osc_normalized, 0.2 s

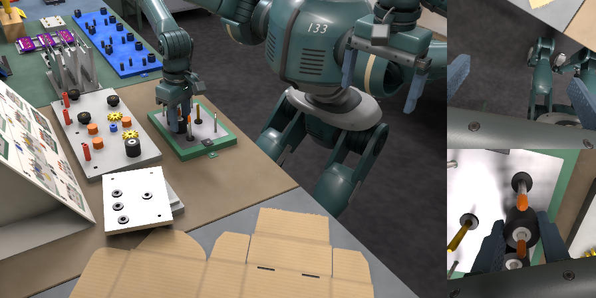R 394 -129 50, 0 0 -100, 98 17 0, 35. L 308 319 284, 0 0 -100, 0 -100 0, 110. Base. Camera 970 607 657, -57 -57 -60, -71 70 0

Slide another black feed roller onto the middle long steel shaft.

[0.000, 0.000, 0.000, 0.000, 0.000, 0.000, 0.15, 0.000, 0.000, 0.000, 0.000, 0.000, 0.000, -1.00, 0.000, 0.000, 0.000]
